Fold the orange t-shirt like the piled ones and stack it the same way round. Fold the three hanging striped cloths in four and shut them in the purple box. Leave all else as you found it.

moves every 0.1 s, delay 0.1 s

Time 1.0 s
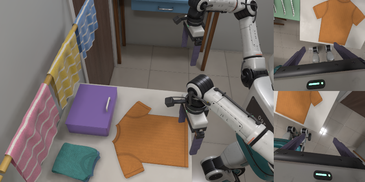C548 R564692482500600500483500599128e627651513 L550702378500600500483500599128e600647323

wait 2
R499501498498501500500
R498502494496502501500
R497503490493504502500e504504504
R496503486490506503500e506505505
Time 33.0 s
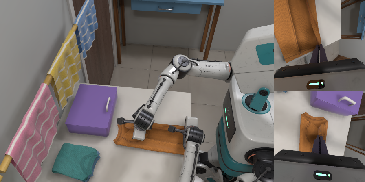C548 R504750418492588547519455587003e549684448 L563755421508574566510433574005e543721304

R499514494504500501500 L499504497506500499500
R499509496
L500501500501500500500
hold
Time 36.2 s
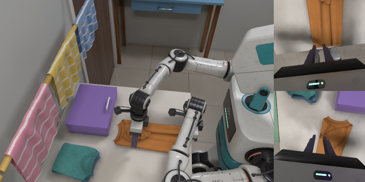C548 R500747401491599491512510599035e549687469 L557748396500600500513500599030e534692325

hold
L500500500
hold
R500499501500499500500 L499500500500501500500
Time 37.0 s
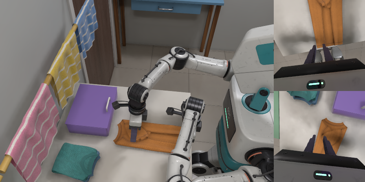C548 R499744406492599491500510600036e550687473 L553745395500600500524500597030e534693323

R495500521500483502500e503501516 L475498500502517501500
R494500523501483501500e504498514 L472498500502517501500
R494500524501483501500 L469497500502517501500
R493500524501483501500 L467497500502517501500
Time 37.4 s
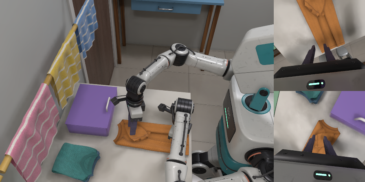C548 R497744416492599489474509596038e551687480 L542744394500600504549497587038e534695319

R493500524501483501500 L466498501502517501500
R493500522500483501500 L465499501503517501500
R493500520500483502500 L466499501503518501500e501500497
R494501517501483502500 L466499501502518502500
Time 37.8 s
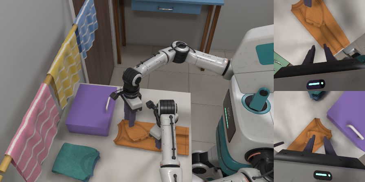C548 R494744426494599487450508586038e553689485 L526743395501600508570494571038e535697318

R495500514501483501500 L468498502502517502500
R496499511501483501500e501498503 L470499504502517502500
R496501507500483502500e501498503 L471501505502517502500
R497502505500483502500 L471502506502517503500
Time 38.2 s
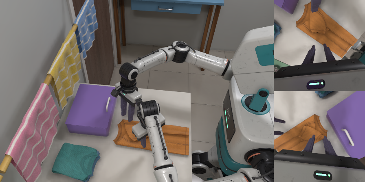C548 R491744432495599486426505567038e553689487 L511742396502599511588493547038e534696321

R498504504500483502500 L471504507502517503500
R497503504500484502500 L471504509503517503500
R497505504500484502500 L471506510503517503500
R498506503500483502500 L472507511502517503500
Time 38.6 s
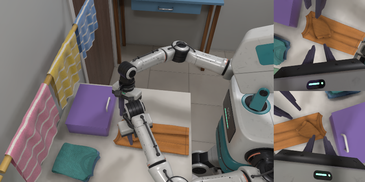C548 R490745434496599485413504549038e553691487 L499744399502599514597495525038e533697328

R499507502499483502500 L475508511502517503500
R499507502499483502500 L479508510502517503500
R499507501500483502500 L483508508502517503500
R499507500500485502500 L486508507502515503500
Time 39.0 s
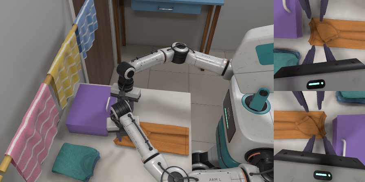C548 R490749435497599483403501524038e553694487 L489748404503599516600497499038e532698336

R500508500500491501500 L490509505501509502500
R500508501 L493509504
R500509501 L495510503
R500509500 L497510502
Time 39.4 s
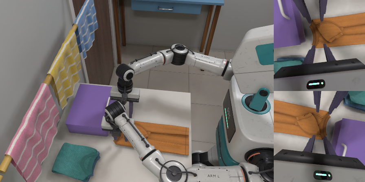C548 R490752435498599483401500513038e553696488 L485752406503598517599499487038e532700340

L499506501
hold
R500500500
hold
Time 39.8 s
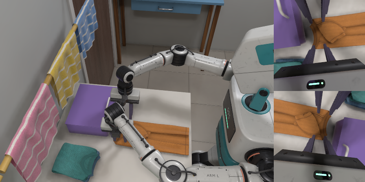C548 R490754435498599483401500513038e553697488 L484754407502598517599500487038e532701340

R500501500 L500501500
R500506499e500499500 L500506500
R499511499 L500511500
R498511500 L500511500
R499510500 L500509500
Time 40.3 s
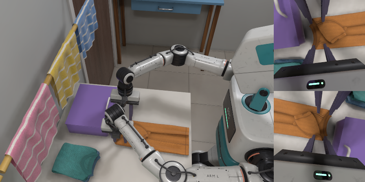C548 R489757434498599483401500513038e553698488 L484757407502598517599500488038e532703340

R500508500 L500508500
R500506500 L500507500
R500504500 L500505500
R500504500 L500503500
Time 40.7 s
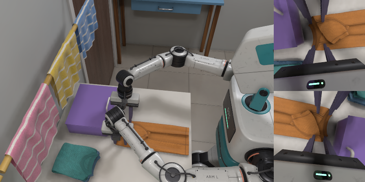C548 R489760434498599483401500513038e553699488 L484760407502598517599500488038e532704340

L500503500
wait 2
R500503500500500500494 L500503500500501500493
hold
R500503500500500500494
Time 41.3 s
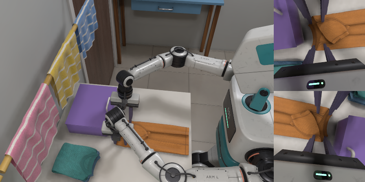C548 R489760434498599483401500513038e553699488 L484760407503598517599500487038e532704340

L499503500500499500504
R499503500 L499503500
hold
hold
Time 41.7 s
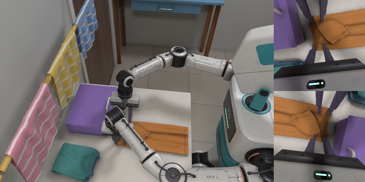C548 R489760434498599483401500513032e553699487 L484760407503598517599500487032e532704340

R499503500500500500493 L499503500500500500493
hold
hold
hold
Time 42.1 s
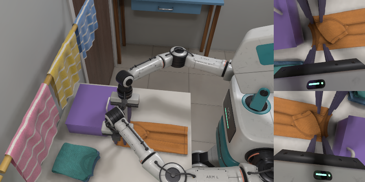C548 R489760434498598483401500513025e553699487 L484760407503598517599499487025e532704340

hold
hold
R500503500500500500493 L499503500500500501493
hold
L500503500500500500500
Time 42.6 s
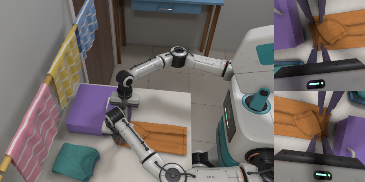C548 R489760434498599483401500513025e553699487 L484760407502598517599500487018e532704339

R499503500500500500504
L499503500
hold
hold
R500503501500500500493 L499503500500500500494
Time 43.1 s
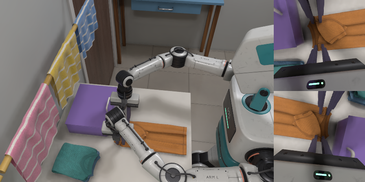C548 R489760434498598483401500513019e553699487 L484760407502598517599500487018e532704339

hold
hold
hold
hold
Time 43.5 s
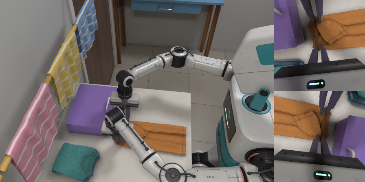C548 R489760434498598483401500513012e553699487 L484760407502598517599500487013e532704340

hold
R499503500500500500496 L500503500500500500495
hold
hold
R500503500500500500495
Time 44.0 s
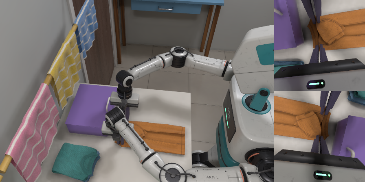C548 R489760434498598483401500513007e553699487 L485760407502598518599500487007e532705339

hold
hold
hold
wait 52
R501492500500500501500 L500492499500500501500e500492495
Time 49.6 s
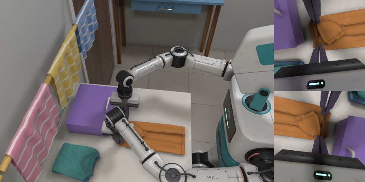C548 R489760434498598483401500513002e553699487 L485760407502598518599500487007e532705339

R502481500501500503500 L502480499500500502500
R504475499501500503500 L505475498500500503495
R507476499500500502500 L508476498500500503500
R509478498500500502500 L510478498501500503500
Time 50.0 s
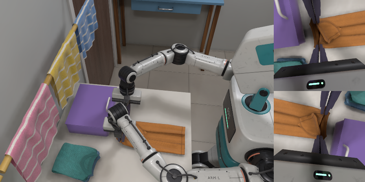C548 R491750434493598483401495513002e554695490 L487750406498598518599505487004e532700335

R512479498500500503500 L512478498501500503500
R514480498500500503500e507488512 L514480497500500502500
R516481498500500502500e507486510 L516482497500500502500
R518483497501500502500e507491510 L519483497500500502500
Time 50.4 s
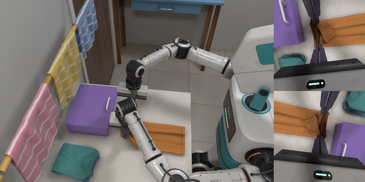C548 R497742433489598484401491513002e557690495 L493742405494598519599509487004e533696330

R520485496501500502500e507494510 L521485497500500502500
R521486497500500502500e508493511 L522486497500500503500
R523488497500500502500 L523488496500500503500
R524490496500500502500 L524489496501500502500
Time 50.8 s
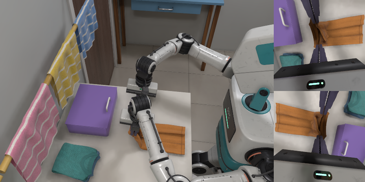C548 R507736431485598484402487513002e561687500 L502735403489598519598514487004e534694324

R523492496500500502500 L524492496500500501500
R514496498 L515496497500500501500
R504499500
hold
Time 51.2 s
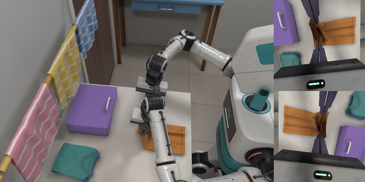C548 R513733430483597484402485513002e563686503 L509733402487597520598516488004e534693320

L500501501
R500500500501500501500
hold
hold
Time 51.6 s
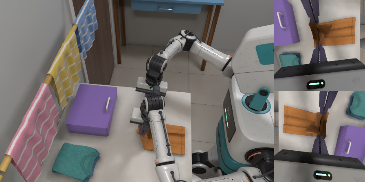C548 R513733430483597485402484513002e563686502 L509733402487597519598515488004e534693321

hold
hold
hold
hold
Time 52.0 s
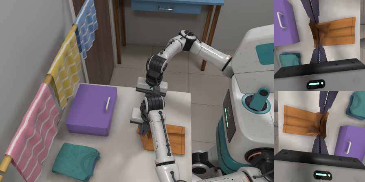C548 R513733430483597485402484513002e563686502 L509733402487597519598515488004e534693321

hold
hold
hold
hold
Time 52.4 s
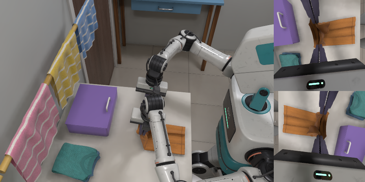C548 R513733430483597485402484513002e563686502 L509733402487597520598515488004e534693321

hold
hold
hold
hold
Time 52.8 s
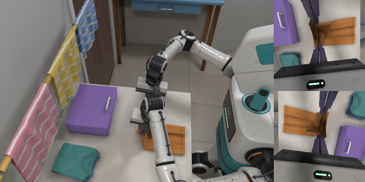C548 R513733430483597485402484513002e563686502 L509733402487597520598515488004e534693321

hold
hold
hold
hold
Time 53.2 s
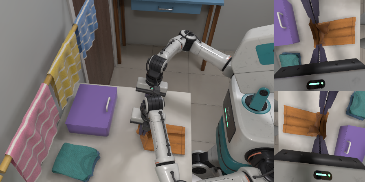C548 R513733430483597485402484513002e563686502 L509733402487597520598515488004e534693321

hold
hold
hold
hold
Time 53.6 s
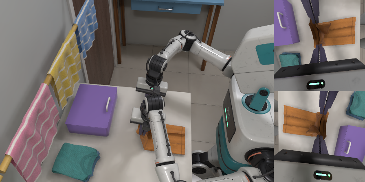C548 R513733430483597485402484513002e563686502 L509733402487597520598515488004e534693321

hold
hold
R512498498500500501500 L512498498500500501500
R523497497500500502500 L523497496500500502500
